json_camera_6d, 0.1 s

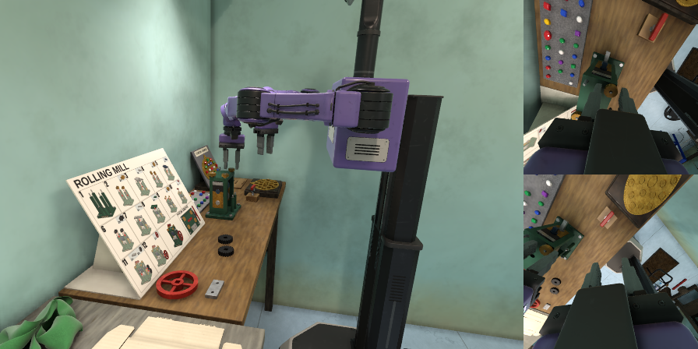R 14 -96 1236, -4 97 25, 74 -14 66, 40. L -119 -35 1179, -5 97 25, 100 5 0, 33. Base. Camera 452, 4 -97 -25
{"right": {"position": [0.014, -0.096, 1.236], "rotation": [-0.675, -0.213, 0.707, 0.737, -0.137, 0.662], "gripper": 0.040}, "left": {"position": [-0.119, -0.035, 1.179], "rotation": [0.013, -0.248, 0.969, 0.999, 0.051, 0.000], "gripper": 0.033}, "base": [0.000, 0.000, 0.000]}

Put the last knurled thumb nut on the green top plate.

{"right": {"position": [0.014, -0.096, 1.236], "rotation": [-0.675, -0.213, 0.707, 0.737, -0.137, 0.662], "gripper": 0.040}, "left": {"position": [-0.117, -0.042, 1.141], "rotation": [0.010, -0.248, 0.969, 0.999, 0.050, 0.002], "gripper": 0.033}, "base": [0.000, 0.000, 0.000]}
